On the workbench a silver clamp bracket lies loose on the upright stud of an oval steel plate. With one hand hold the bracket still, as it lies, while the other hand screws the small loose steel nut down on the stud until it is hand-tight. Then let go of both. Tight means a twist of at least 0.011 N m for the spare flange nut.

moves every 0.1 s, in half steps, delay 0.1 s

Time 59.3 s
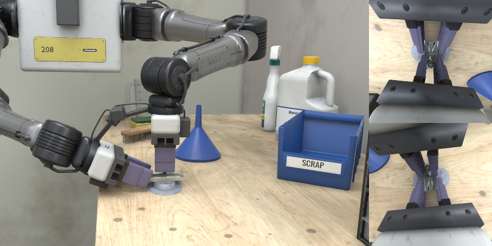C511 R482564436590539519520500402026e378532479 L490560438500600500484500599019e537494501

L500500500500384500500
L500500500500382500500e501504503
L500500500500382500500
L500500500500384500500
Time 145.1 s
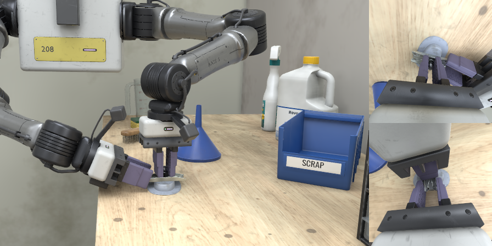C511 R482563436590539519520500402026e379532479 L490563438500600499402500481013e536490500

L500512504501626498500e497500497
L500512504501628498500e497500497
L500512504503628499500e497502497
L500512504502626501500e498504499
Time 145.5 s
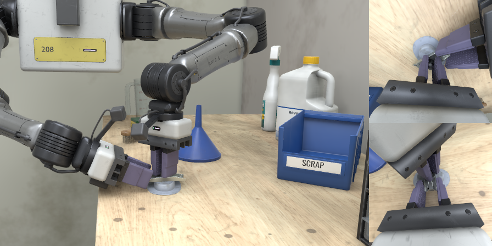C511 R482563436590539519520500402026e379532479 L490563438500600499424500565013e536489500

L500512504500626500500e497502497
L500512504500626500500e497498497
L500512504501626498500
L500512504501626498500
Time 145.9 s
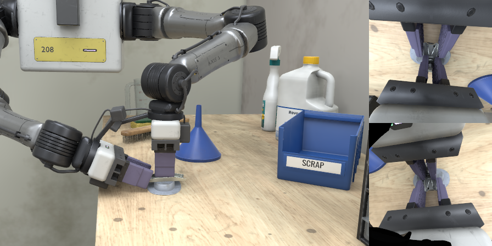C511 R482563436590539519520500402026e379532479 L490563438499600500504500600013e536488500

L500512504500626500500
L500512504502626501500e497498497
L500512504501626498500e497494497
L500512504501626498500e497498497
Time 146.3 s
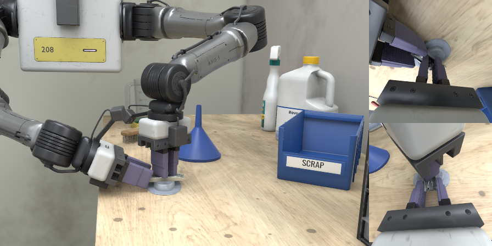C511 R482563436590539519520500402026e378532479 L490563438500600500580500560013e536488499

L500512504500626500500e497504497
L500512504502618501500e498504499
L501506503500578500500
L500502500
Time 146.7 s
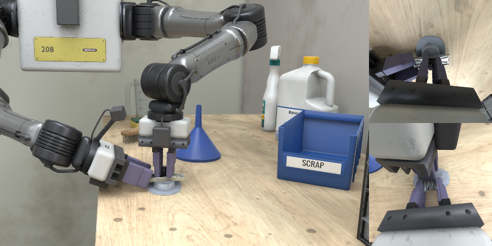C511 R482563436590539519520500402026e379532479 L490563438500600500598500480013e536487499

hold
L500500500
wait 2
L500500500501502498510
L500500500500502500506
L500500500500500500500
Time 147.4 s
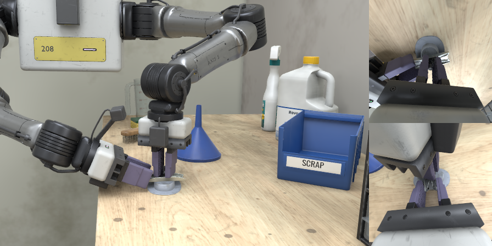C511 R482564436590539519520500402026e379532479 L490563438500600500597500474013e536487499

hold
hold
hold
L500500500500476500500
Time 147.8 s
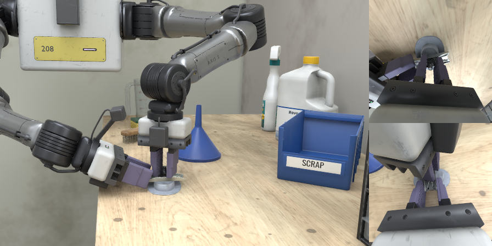C511 R482564436590539519520500402026e379532479 L490563438500600500597500474019e536487499

L500500500500430500500
L500498500500396500500e500502500
L500500500500384500500
L500500500500384500500e500498500
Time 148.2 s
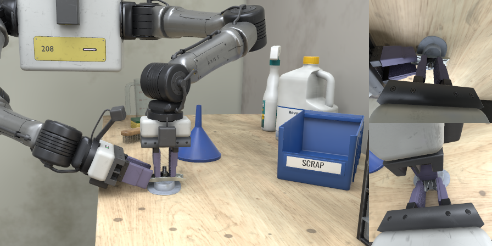C511 R482564436590539519520500402026e379532479 L490563438500600500597500526019e536488499

L500500500500384500500
L500498500500384500500
L500500500500384500500e500502500
L500500500500382500500
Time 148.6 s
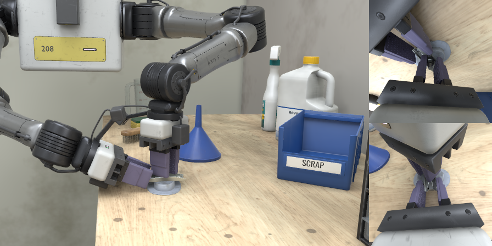C511 R482564436590539519520500402026e379532479 L490563438500600500546500589019e536488499

L500500500500382500500e500498500
L500502500500384500500
L500500500500384500500
L500500500500384500500e500504500
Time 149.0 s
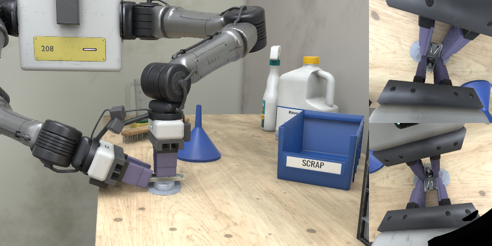C511 R482563436590539519520500402026e379532479 L490563438500600500464500593019e536488500

L500500500500384500500
L500500500500384500500e500500500
L500500500500384500500
L500500500500382500500
